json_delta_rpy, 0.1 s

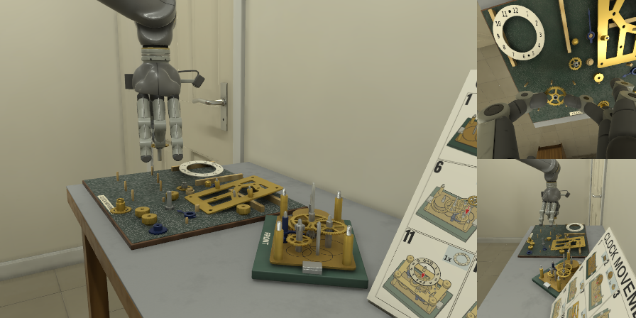R 510 406 100, -1 0 -100, -23 -97 1, 27, tips 0 -27 158, 30 105 171, 0 22 160, -30 103 172. Base. Camera 267 -438 267, 45 86 -22, 89 -46 1

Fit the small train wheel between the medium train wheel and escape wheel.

{"arm": {"position": {"x": 3.1, "y": -18.5, "z": 2.3}, "grip": 0.08}}
